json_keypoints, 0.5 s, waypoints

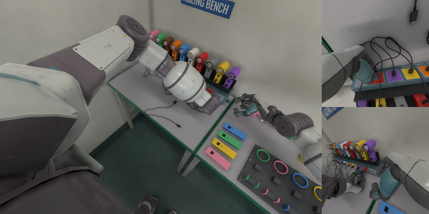R 673 -60 136, -7 70 -71, 99 11 1, 21, tips 24 29 133, 25 86 135, 9 54 93. L 744 100 49, 96 19 -20, 17 18 97, 0, tips 21 -46 153, 24 -69 155, 9 -55 79. Base. Camera 108 39 743, 48 31 -82, 54 -84 0
{"right": {"points": [682.4, -144.9, 221.2, 653.3, -62.8, 136.2, 693.6, -58.2, 136.5], "thumb": [23.9, 29.4, 133.2], "index": [25.3, 86.3, 135.0], "middle": [8.7, 54.4, 93.2]}, "left": {"points": [628.5, 76.1, 72.7, 745.4, 101.3, 58.3, 742.0, 97.8, 38.9], "thumb": [21.4, -46.4, 152.9], "index": [24.4, -69.0, 155.0], "middle": [8.8, -55.5, 79.0]}, "base": [0.0, 0.0, 0.000]}

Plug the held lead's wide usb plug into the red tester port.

{"right": {"points": [682.5, -145.0, 221.3, 653.4, -62.9, 136.3, 693.8, -58.2, 136.7], "thumb": [23.8, 28.9, 132.9], "index": [25.3, 86.3, 134.9], "middle": [8.7, 54.4, 92.6]}, "left": {"points": [639.2, 70.9, 75.1, 755.2, 99.2, 59.9, 751.7, 95.8, 40.3], "thumb": [23.5, -62.3, 147.3], "index": [27.5, -53.2, 149.2], "middle": [8.8, -55.5, 78.9]}, "base": [0.0, 0.1, 0.000]}
